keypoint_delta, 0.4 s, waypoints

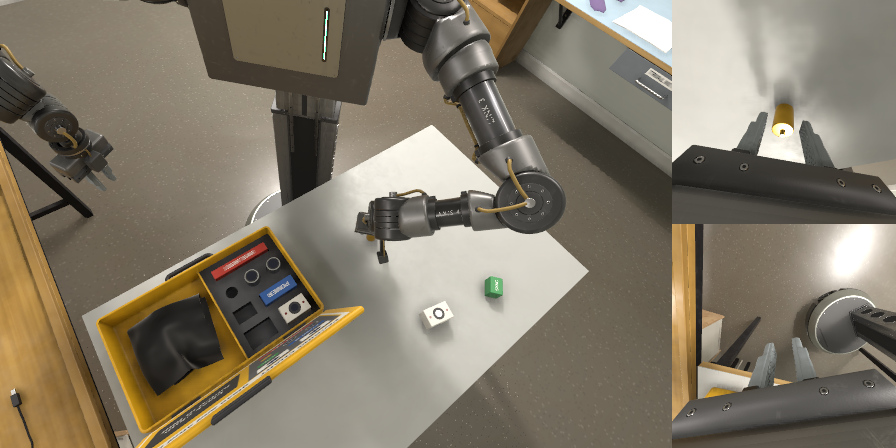R -506 726 483, 0 100 0, 40 0 92, 24. L 176 839 428, 5 96 29, -99 0 17, 46. Camera 875, 8 88 47, 100 -9 0

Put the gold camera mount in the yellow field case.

R500500500 L500499500540500493461500506
